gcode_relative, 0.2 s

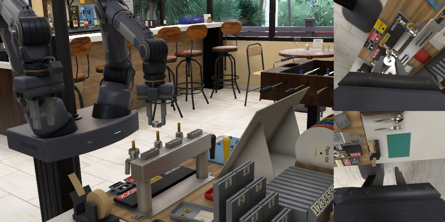R 430 -413 311, 0 0 -100, 0 -100 0, 30. L 477 -42 228, 0 0 -100, 86 51 0, 31. Base. Camera 1292 -952 579, -63 74 -25, 77 64 -4

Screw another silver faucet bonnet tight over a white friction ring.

T2 G91 G1 X0.2 Y0.1 Z-2.6 A0.0 B0.0 C0.0 S0.0
